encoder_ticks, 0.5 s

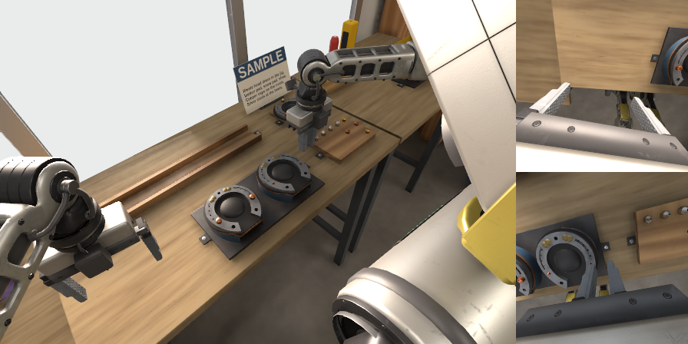R joints 92 37 -91 95 -89 90 -129, 471 -150 102, 0 0 -100, 11 -99 0, 20. L joints 99 78 -86 117 -82 101 -142, 361 343 167, 0 0 -100, -3 -100 0, 110. Torso joints 402. Base. Camera 62 246 582, 60 -35 -72, -56 -83 -6
3091,2465,1010,3125,1037,3066,584,20,3171,2932,1075,3375,1113,3197,431,110,402,0,0,2048

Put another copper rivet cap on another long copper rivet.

3096,2625,997,3066,1036,3064,367,20,3168,2933,1073,3376,1109,3193,431,110,404,0,0,2048
